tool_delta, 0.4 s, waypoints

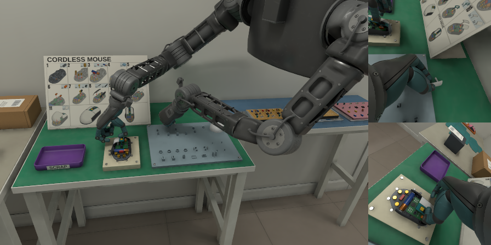R -227 555 807, 26 96 5, -94 26 -21, 18, tips 17 24 106, 17 70 108, 6 44 74, -10 40 66. L -24 554 990, 21 66 72, 87 -46 18, 5, tips 15 -32 124, 16 -61 126, 7 -44 74, -10 -40 66. Base. Camera 587, 2 50 87, 100 -5 0

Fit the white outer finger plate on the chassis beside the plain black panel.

R500500500500500500501t500499500i500500500m500500499r500500499 L494498515501500499501t500500500i500500500m500500500r500500500 B500500500
